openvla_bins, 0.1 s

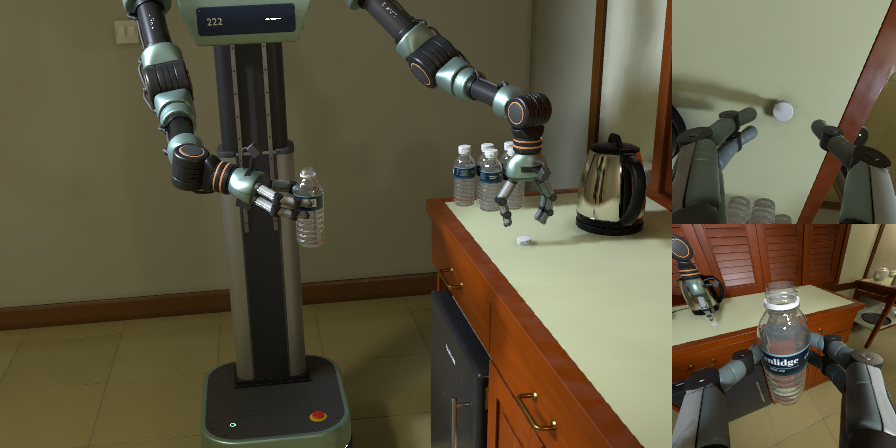R -53 -39 1496, 95 29 -14, -23 33 -91, 44, tips 0 -30 145, 12 30 146, -12 31 146. L 410 -14 1757, 4 94 33, -97 12 -22, 60, tips 0 39 146, 12 -38 147, -12 -38 147. Camera 642, -4 -94 -33

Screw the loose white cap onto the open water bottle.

128 128 128 128 128 128 59 128 128 128 128 128 128 128 128 128 128 133 130 128 128 128 97 128 122 128 128 134 128 128 134 128
